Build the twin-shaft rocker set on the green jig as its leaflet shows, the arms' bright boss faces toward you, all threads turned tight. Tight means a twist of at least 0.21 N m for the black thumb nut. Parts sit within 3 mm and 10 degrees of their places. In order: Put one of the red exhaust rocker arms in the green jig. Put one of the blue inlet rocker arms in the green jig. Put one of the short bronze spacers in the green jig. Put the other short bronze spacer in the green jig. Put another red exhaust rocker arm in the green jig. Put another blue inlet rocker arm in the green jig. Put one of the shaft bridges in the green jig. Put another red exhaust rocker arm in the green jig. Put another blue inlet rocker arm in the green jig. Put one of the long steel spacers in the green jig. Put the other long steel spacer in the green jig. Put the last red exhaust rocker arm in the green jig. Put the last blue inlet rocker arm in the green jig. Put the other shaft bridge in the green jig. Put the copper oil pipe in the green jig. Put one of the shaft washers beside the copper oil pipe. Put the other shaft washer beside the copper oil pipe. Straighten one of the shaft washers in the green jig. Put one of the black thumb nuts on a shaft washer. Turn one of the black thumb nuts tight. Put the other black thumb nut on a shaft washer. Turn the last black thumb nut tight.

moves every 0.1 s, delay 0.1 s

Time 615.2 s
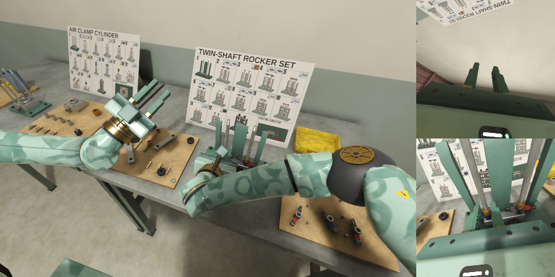C547 R514613345534534588593500464022e559559288 L472558353563463568425449542030e378544291

R497495494
R494491487500500501500
R493486474498502505500
R495484462495504511500
R504488455489508520500e525515494
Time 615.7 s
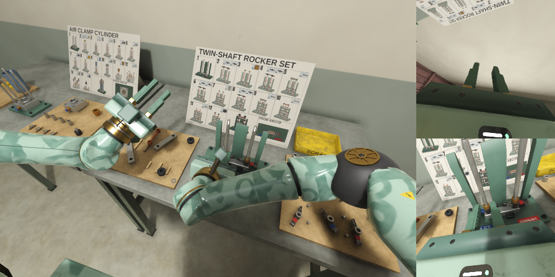C547 R512608336533538586592505462022e560560288 L472558353563463568425449542030e378544291

R514495453484512527512e534515491
R527501458479512525500e544510488
R538506464476510520500e553504485
R546510468474507516500e559502479
R551511471473505513500e562503471
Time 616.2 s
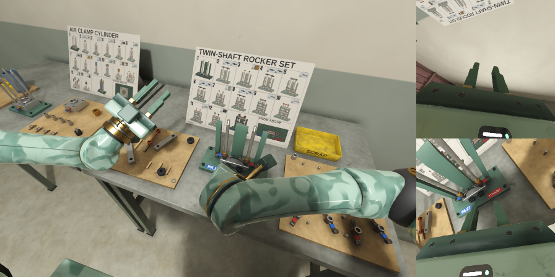C547 R524607314523577560577523441034e581566282 L472558353563463568425449542030e378544291

R554512473472504512500e561503462
R555512474471503512500e557501457
R553511476472501511500e548498458
R547509479476500509500e537496463
R535506485483501507500
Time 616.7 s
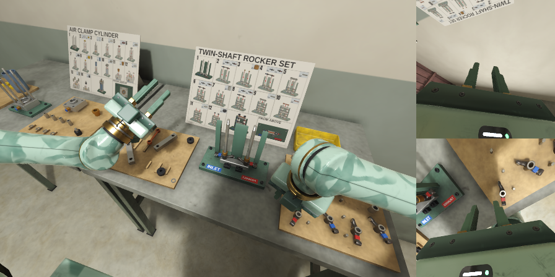C547 R550613302507598518572508431034e612567262 L472558353563463568425449542030e378544291

R522503491489501504500
R510501495494500502500
hold
hold
R500500500
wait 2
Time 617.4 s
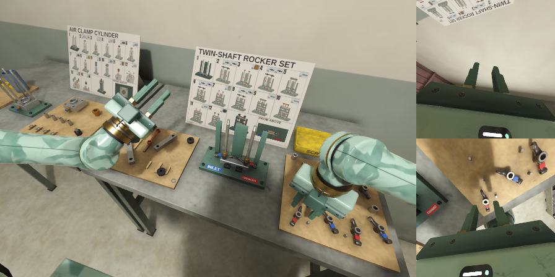C547 R561615297500600500571500430034e619565254 L472558353563463568425449542030e378544291

R500508500500501499491
R500516499500502499500
R499519499500502500500
R499517500
R500510500500501500500
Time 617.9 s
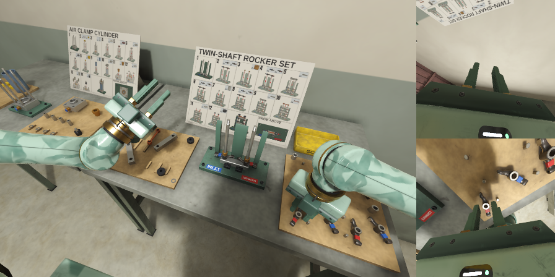C547 R561620297500600500570500428025e618569253 L472558353563463568425449542030e378544291

hold
hold
R500499499501500500484
hold
hold
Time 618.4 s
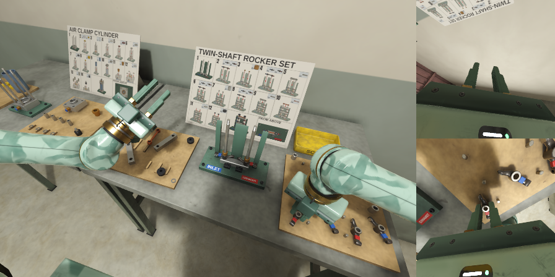C547 R561623297500600500569500428016e617570253 L472558353563463568425449542030e378544291

R500500500
R500500500500500500493
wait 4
R500493500
R499483500
R498469503501504502500
R495457507503509505500
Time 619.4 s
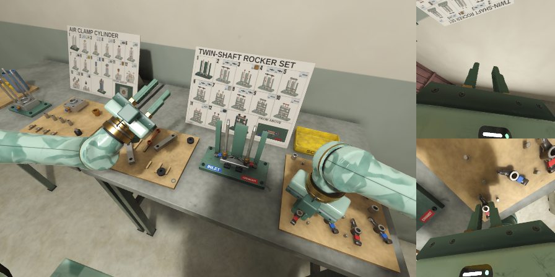C547 R561620297500600501569500428016e618568254 L472558353563463568425449542030e378544291

R489451517507520511500
R483451526509530518500e504487501 L501500499
R480451531509534522500 L508500497501500501500
R480452532508535524500 L517499494501500504500
R480451532506534527500 L532499489502501507500
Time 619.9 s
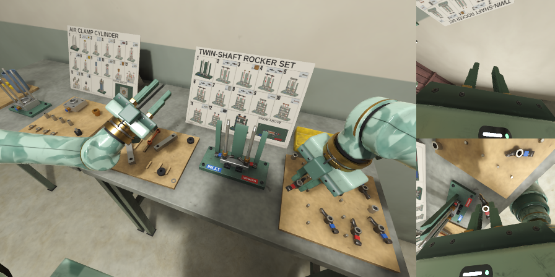C547 R555597306483597514538520410016e621559256 L472558353563463568425449542030e379545292

R480450532504533529500 L546499483503503510500
R481450532501532531500 L556499480504504512500e529501531
R481450531499529533500 L560499479504504513500e537496536
R482453529498525532500 L561499478505504513500e543496536
R485458525498521529500 L560498477506505512500e547497532
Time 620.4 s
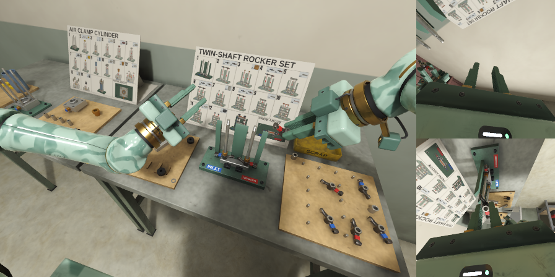C547 R544567325450575542459522412016e620556258 L499558344572471563438433541030e392545306

R489469518498515522500 L557498478506505511500e548496528
R493481511498509514500 L551498481506505509500e545496522
R497491505499504507500 L537499486504504506500e534495515
L522500492502502504500
L509500496501501502500
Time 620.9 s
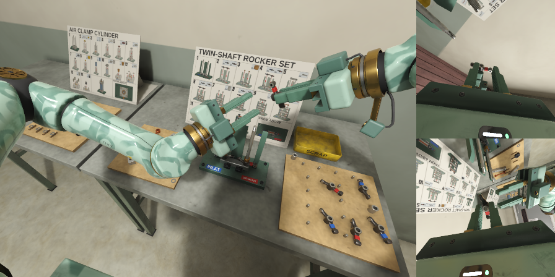C547 R539553334438558553435500424016e617557261 L527557334582479554454419538030e416543319

L502499498
R499500500
hold
hold
hold
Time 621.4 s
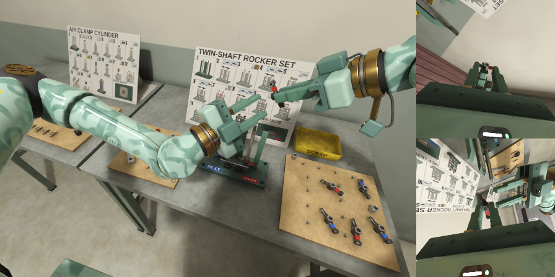C547 R538553334438557553435500424016e617557261 L530557333582480553456418538030e418543320

R500499499
hold
L499499500
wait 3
L503498503500500500495
L506497506
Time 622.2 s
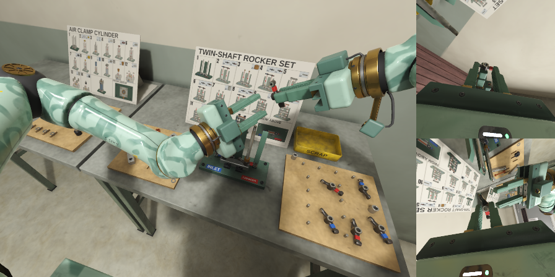C547 R538553334438558553435500424016e617557261 L529557333582480553456418538030e418543320

L510496509
L513495510
L511496508
L508498505
hold
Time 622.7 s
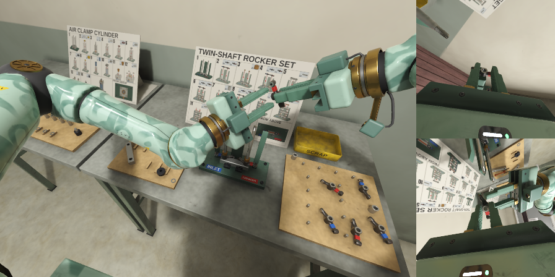C547 R538553334438558553435500424016e617557261 L535555338582480553456418538025e422542322

L501499500500500500485
hold
hold
hold
R500500499500500500514 L500499500501500500493
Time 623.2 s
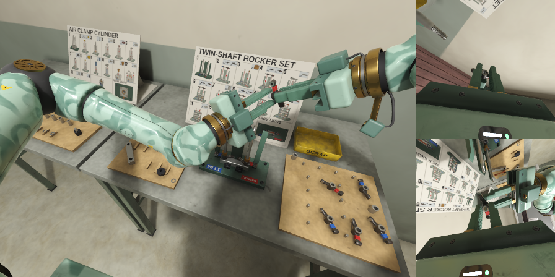C547 R539553334438557553435500424016e617557261 L536555338583480553456418538017e423541322

hold
L500500499500500500500
hold
R500499499
R504496496
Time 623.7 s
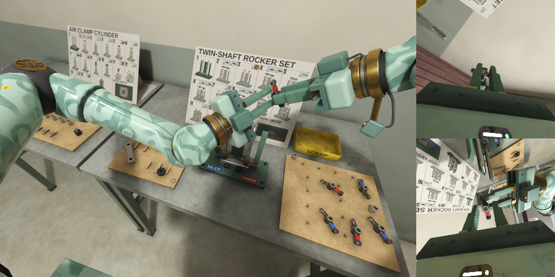C547 R539553334438557553435500424030e617557261 L536555338582480553456418537017e423542322

R509492492 L499499500500500501500
R517493488499500498500 L499500500503498504500e502491501
R525500487498499495500 L499501499507496509500
R534515489497496490500 L499503500513492518500
R540530491496495486500 L498505501518490527500e513468501
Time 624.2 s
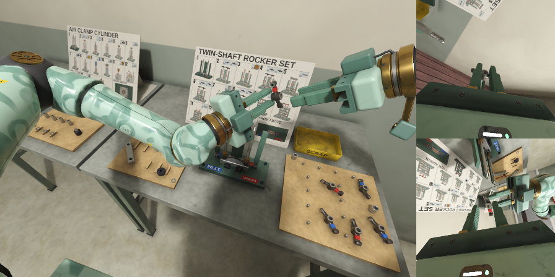C547 R546551330440560552435501424030e622554256 L536555339582483554461414532017e424538322

R544539492494494484500 L497506501521489534500e520458499
R546541492493493483504e507503485 L497506500523488538500e525455497
R547542491493493483500e502503494 L496506501523489540500e530454494
R547543491493493483500e506503489 L495507501523491541500e534454491
R547541492493492483500 L495505501522493541500e536453485
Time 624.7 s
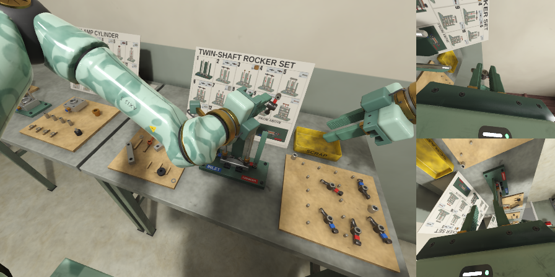C547 R570572325455581538447510416034e627555247 L534559339572508568520402491017e435518321

R547541491492492483500 L495505500521494542500e542454479
R547541491491492484500 L494504501520495543500e541459476
R548541492491491484500 L494504501518495544500e534473480
R548540492491491484500 L494504501515496541500
R547540492490492485500 L495503500512498537500
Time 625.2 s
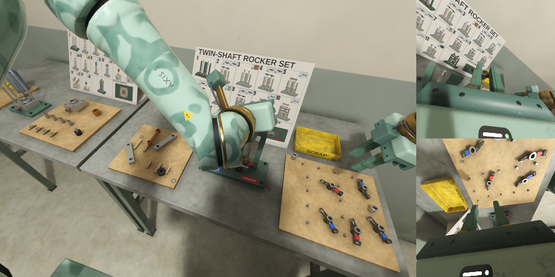C547 R598597320479596517467510406034e628557243 L531562340546530584586463466017e454496311

R543536492491492486500 L496501499509499527500
R537531493492493488500 L498501499505499516500
R527522496494495491500 L498500500502500507500
R516514498496497494500 L499500500501500502500
R507506499
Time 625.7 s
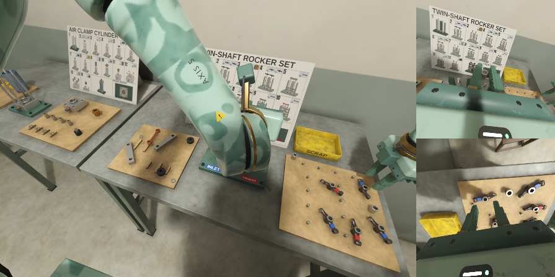C547 R617613317497600501479501402034e626560244 L529563340533534588594500465017e465489303

R502501499 L500499499500500500500
hold
hold
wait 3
R499499500
hold
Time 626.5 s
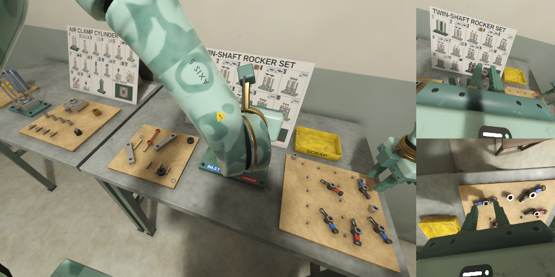C547 R619614316500600500480500402034e626561245 L529563340533534588594500465017e465489303

R499499500
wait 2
R500507500500502500491 L503505498
R500515499500504500500 L505511497
R501519499500504500500 L506514497500499500500
R500517499 L506515498
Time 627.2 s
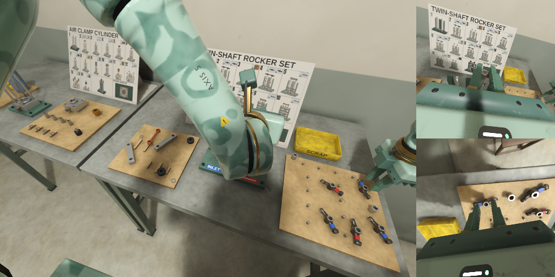C547 R619618316500600500477500403025e625562245 L531565339533534588594500465017e468491304

R500509500 L503514498
R500502500500500499488 L500512499e503513508
L499516499e498521515
L499525498e498528518
R500500500 L500532498e501534518
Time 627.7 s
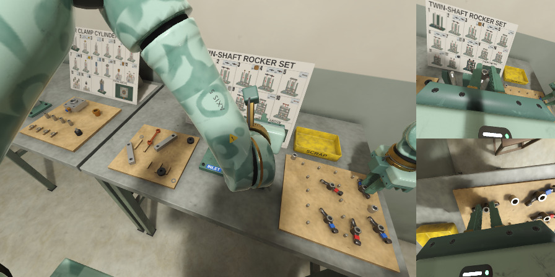C547 R619622317501600500476500403017e625565245 L532573339532533589594500466017e472499308

R500500500500500500496 L501537500e501545520
L501541501e494557523
R500499500 L501544501500501499500e489563521
R500495500 L501539500e489558514
R500488500 L501532500e489549508
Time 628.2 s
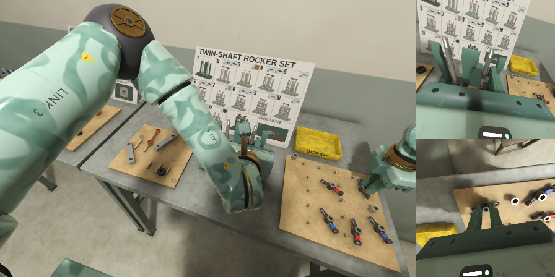C547 R619622317501600500476500403017e625564245 L532593339532534588594500466017e470525318

R501479500 L501522500e491534504
R500472499 L501513500e494520502
R500476499 L501506500
R500485500 L501501500500500500510
R501493500 L501499500500500500506
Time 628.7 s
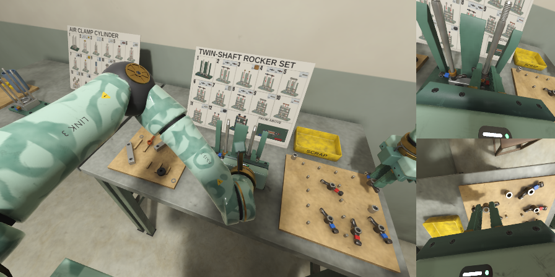C547 R619612316501600500476500403017e627560245 L532604339532534588594500466017e466541321

hold
L502500500
hold
hold
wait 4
R494496502500496500500 L499496494
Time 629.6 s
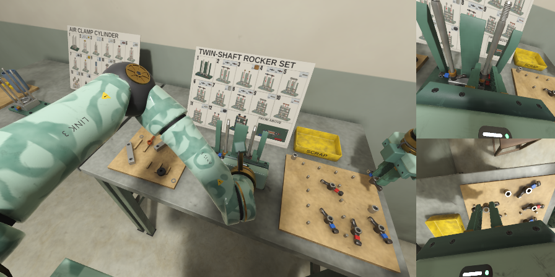C547 R619610316500600500476500403017e627559245 L532604339532534589594500466023e466541321

R486490505500491500500 L496490487499500499500
R472481510500483500500 L489482476497499496500
R459474514500475500500 L479477470493496492500
R451469517500470500500 L468478475485492486500e468498507
R448467519500468500500 L460483486478488482500e453493508
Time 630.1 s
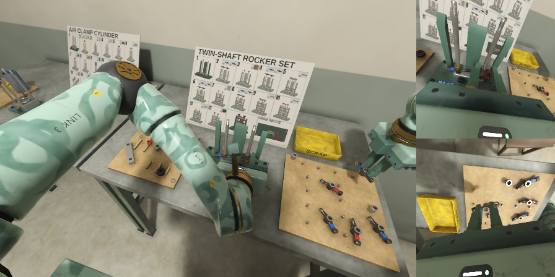C547 R607603321501600500500500400017e624557251 L527597330532537587595492469023e461542322

R447467519500468500500 L459493500476487484500e444490506
R446467519500468500500 L461503511477488489540
R446467519500469501500 L464509518478489493540
R446468518500470501500 L464512522477489495540
R444471517500471500500 L462514526476488496540
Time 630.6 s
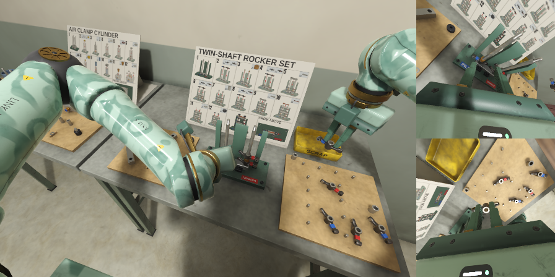C547 R582587330501600500552500415017e611548270 L508595330527561575593463497041e432537324

R442473516500474500500 L460516529475486497540
R441476515500477500500 L458518531474485498515
R441479514501480500500 L456519533474484500500
R439484513501485500500 L455518535474483502500
R438489511501489500500 L456518534474483503500
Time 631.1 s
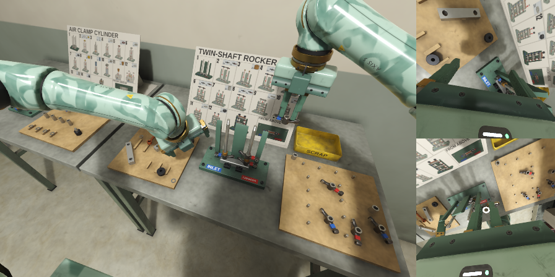C547 R547571340501600499589499454017e588538285 L484605348514590541585468542110e407535316

R440494508501494500500 L459517532476484504500
R445497505501498501500 L464514528480486505500
R460499503 L474509519486489505500
R476500502 L484505511491493503500
R490500501 L492502505496497502500
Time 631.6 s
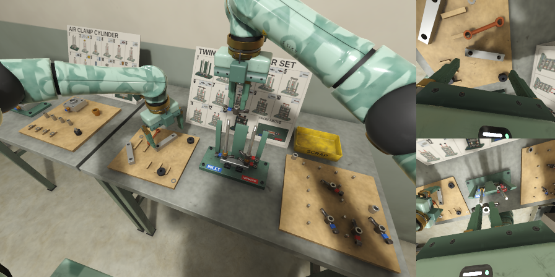C547 R517568344501600499593499464017e561533291 L464613363502600504570496571110e410537317

hold
hold
hold
hold
hold
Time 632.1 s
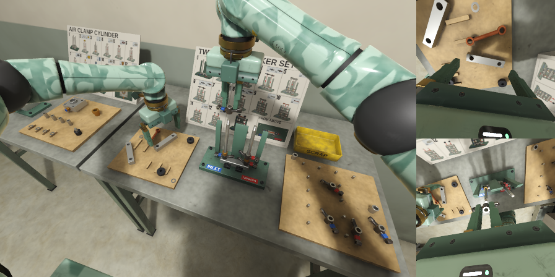C547 R514568345500600500593500464017e558533291 L462614365500600500568500573110e411538318

hold
R500506499 L499508501500499500494
R500512499 L497517502
R500514499 L498520502
R500512499 L499518501
R500513499 L500510499
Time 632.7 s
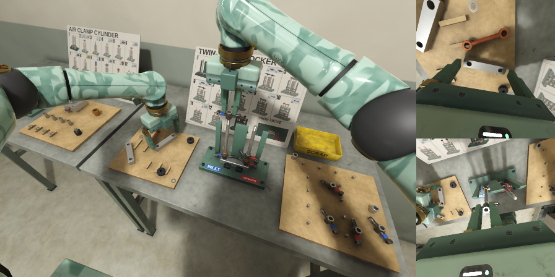C547 R514573344500600500593500463017e559537291 L461621366500600500567500574104e412541318

R500515499 L500503499500500500490
R500516499
R500517499501500500500
R500514500508500498500
R500509500515500494500 L500500500500500500496
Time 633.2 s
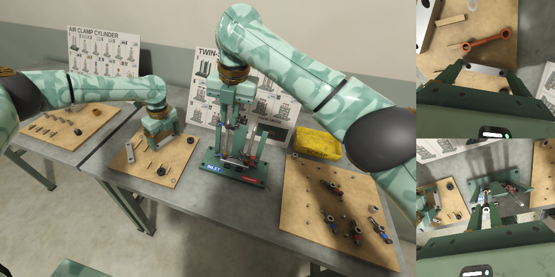C547 R514582344501600502593500463017e560543291 L461623366500600500567500574098e412543318

R500506500522500491500
R500505500527500489500 L500499500
R500506500529500488500 L500494499e500494500
R500505501530500488500 L500488499e499490500
R501505501531500488500 L500478500
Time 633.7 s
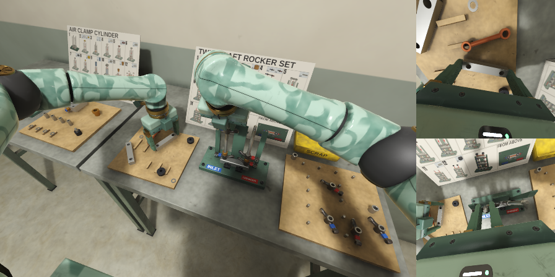C547 R514586345518586547593500463017e568550289 L461622366500600500567500574098e412542318

R501506501530500488500 L500473500500500500500
R501505501530500488500 L500476501
R501507501529500488500 L501484500
R500518501523500491500 L500492500
R500529501514500495500
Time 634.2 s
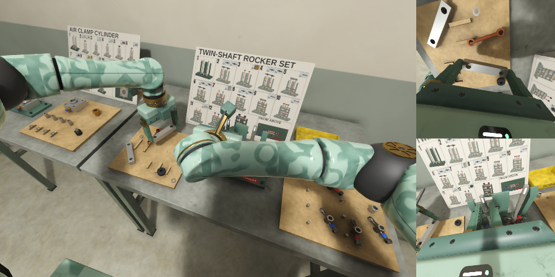C547 R514590345533543584593500463017e568557288 L461611366500600500567500574098e411536318

R500533501507500497500
R500531501502500499500
R500523501
R500514501
hold
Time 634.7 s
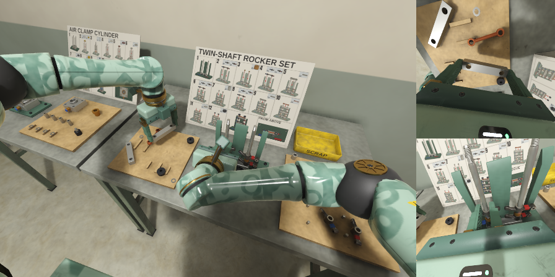C547 R514605344534534588593500463017e564565286 L461610366500600500567500574098e410536318

R500502501500500500510
R500500501500500500506
hold
hold
hold
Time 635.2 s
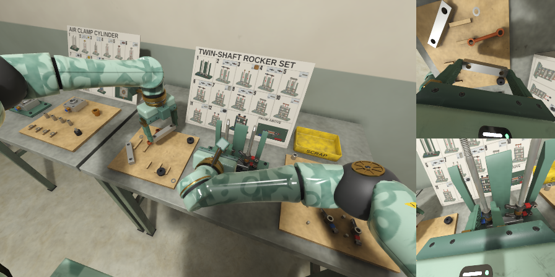C547 R514606344535534587593501463023e564566286 L461611366500600500567500574098e411536317

hold
R497495494 L505494498500502500500
R494491487499500500500 L511486496500505500500
R492487475496499502500 L520474491500509500500
R494486464491499503500e507516492 L528464487500513500500
R502491455482500506500e512525486 L535457485500515500500
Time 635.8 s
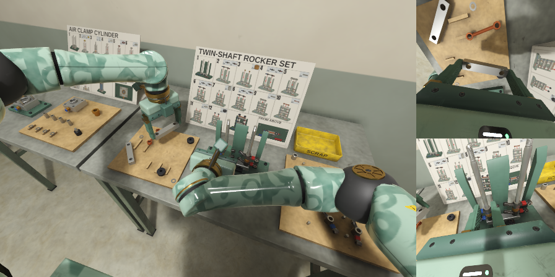C547 R512603339534537587593501464023e565568284 L466605364500600500573500569098e412533318

R509498451474501510500e514533480 L538455485500516500500
R513501454473500511500e519510492 L536458485500516500500
R514501458475500510500e525474509 L533462486500516500500
R522502459475501508511e535459511 L534464486499517500500
R537505457473502508500e550463500 L539462484499519500500
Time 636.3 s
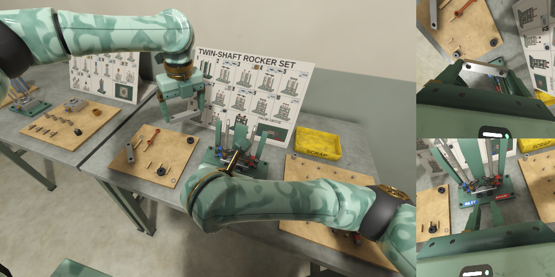C547 R516601315523574564593502464023e574573281 L485582356500600501590500544098e422522320

R549507460474502509500e562475485 L546463482500523500500
R555508467478501508500e565493469 L551469479500528500500
R557509475482500507500e561508455 L552480478500531500500
R559510482485500505500e555513446 L549493479500533499500
R560511486488501504500 L541503482500529499500
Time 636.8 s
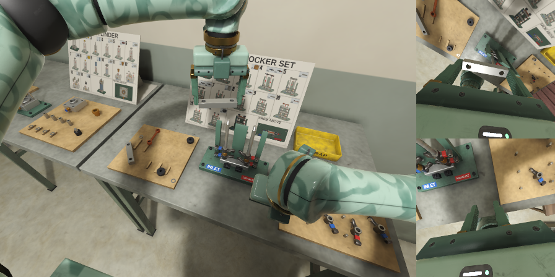C547 R538604297512594531593500464034e605565269 L507566347499600500600501504098e442514321

R560511488490501504500 L528506488500520499500
R560511490491500503500 L515505494500512499500
R559511491491500503500
R557510491492500503500 L501500499
R553509491493500503500
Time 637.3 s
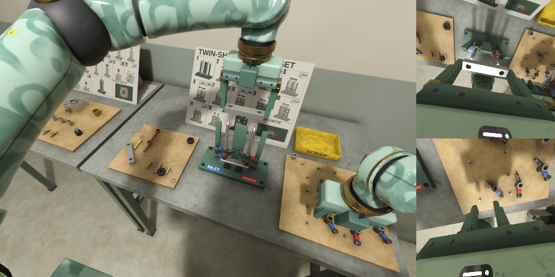C547 R574611291504599510593500463034e626567239 L523568340500600500593500465098e453518321

R544507493494500502500e509494473
R530505495496500501500
R516503497497500500500
R506501499
hold
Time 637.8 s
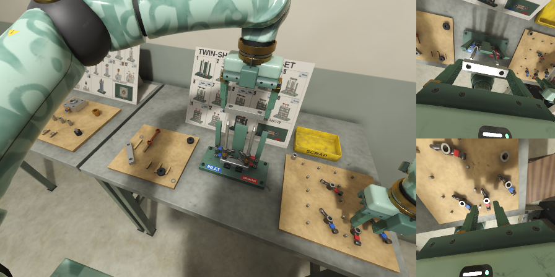C547 R595614287500600500593500464034e631563225 L523568340500600500594500465098e453518321

hold
hold
R500499499
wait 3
R500508500500501500491 L499506499501500500500
R500516500500502500500 L498513499
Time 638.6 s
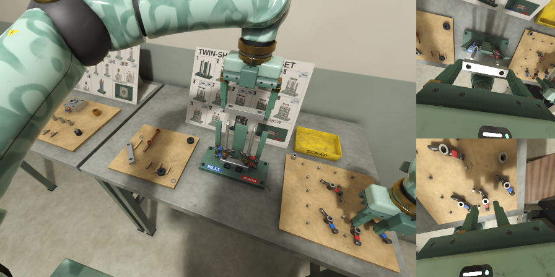C547 R595614287500600500593500464034e631563225 L523568340500600500594500465098e453518321

R500519500500502501500 L498516499
R500518499 L499515499
R500510499501501500500 L500515499
R500503499501501499484 L500515500
L500517499501500499500
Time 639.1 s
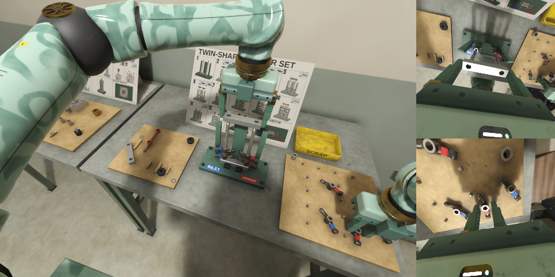C547 R595623287500600500592500461025e630567224 L523576340500600500594500465098e452523322

R500500500 L499518499504500498500e494506502
L499514500512500496500e487504502
R500500500500500500493 L500508500520500493500e481503502
L500506501526500490500e478504502
R500499500 L500508500530500489500e481506502
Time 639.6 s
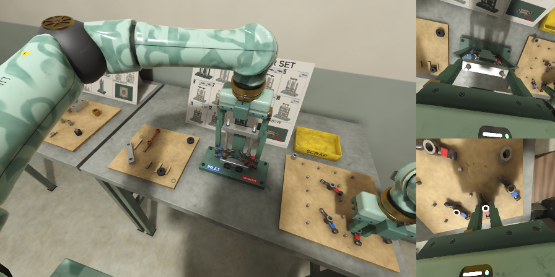C547 R595623287500600500592500460016e630567224 L523584341507598518594500465098e447527323

R500495500 L500508500531500488500e488507501
R500488500 L500507499531501488500e494511501
R500478499 L499506500531501488500
R500473499 L499508499530500488500
R500476500 L500511499529500489500
